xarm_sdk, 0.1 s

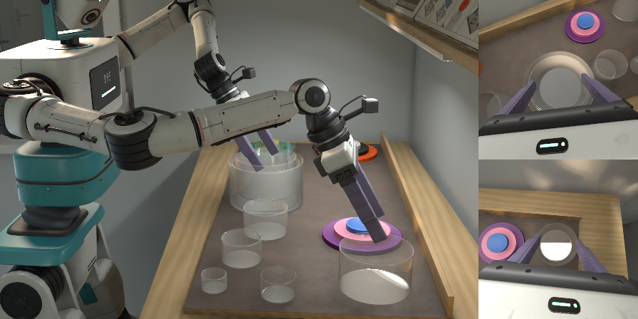R 725 -316 143, 48 -3 -88, -8 -100 0, 90. L 502 88 129, 53 -13 -84, -23 -97 0, 119. Base. Camera 597 -1339 603, -11 94 -32, 99 11 -2
right.set_servo_cartesian([725.4, -316.4, 143.0, -179.8, -28.8, -4.4])
right.set_gripper_position(598)
left.set_servo_cartesian([501.5, 87.6, 128.7, 179.7, -33.0, -12.9])
left.set_gripper_position(788)
base.move(0.0, 0.0, 0.0)

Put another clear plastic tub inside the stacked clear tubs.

right.set_servo_cartesian([725.3, -316.4, 142.9, -179.8, -28.7, -4.4])
left.set_servo_cartesian([501.5, 87.6, 113.7, 179.7, -32.9, -12.9])
left.set_gripper_position(805)
